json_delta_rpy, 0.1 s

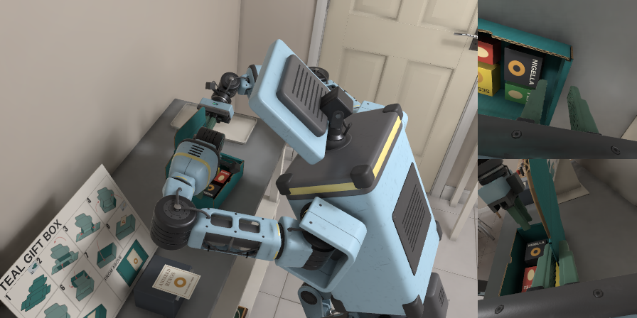R 565 -80 1010, -6 92 -38, 100 5 -4, 7. L 466 97 945, 14 -7 -99, -6 100 -7, 30. Base. Camera -81 1048 1975, 32 -70 -63, -89 -45 5

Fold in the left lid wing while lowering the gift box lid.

{"right": {"grip": 0.04}, "left": {"position": {"x": 9.0, "y": 5.3, "z": 17.9}, "rotation": {"roll": -2.5, "pitch": -1.8, "yaw": 0.5}, "grip": 0.19}}
